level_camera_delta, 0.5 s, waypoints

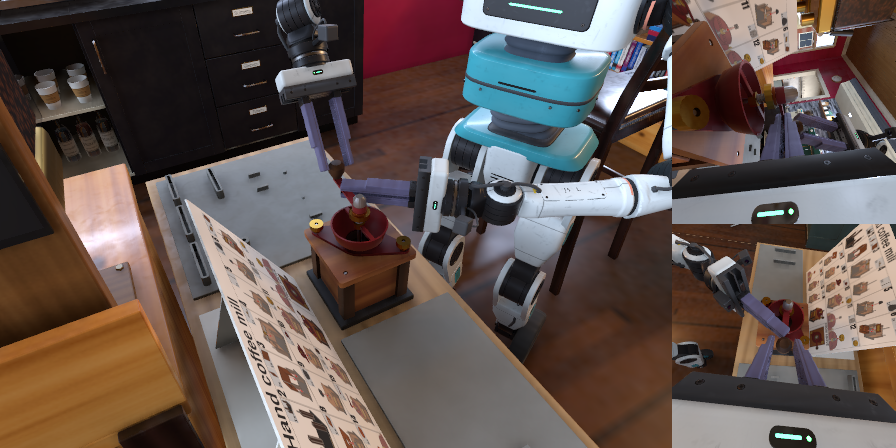R -14 441 664, 22 80 -56, -92 -1 -39, 36. L 7 475 630, -98 0 19, 0 -100 0, 4. Base. Camera 1455, -2 66 75, 100 3 0

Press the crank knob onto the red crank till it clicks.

R502485495517498506500 L500499500500500500501 B500500500
